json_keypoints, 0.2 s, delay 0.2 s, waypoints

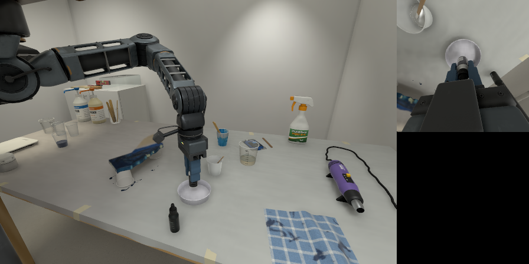R 450 -444 74, -1 -1 -100, -71 -71 1, 26. Camera 15 -635 397, 87 34 -37, 35 -94 -3
{"arm": {"points": [450.8, -443.5, 193.7, 466.3, -427.7, 73.5, 433.5, -460.6, 73.9]}}

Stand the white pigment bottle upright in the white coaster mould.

{"arm": {"points": [450.8, -443.3, 169.7, 457.0, -437.0, 49.6, 442.8, -451.2, 49.8]}}
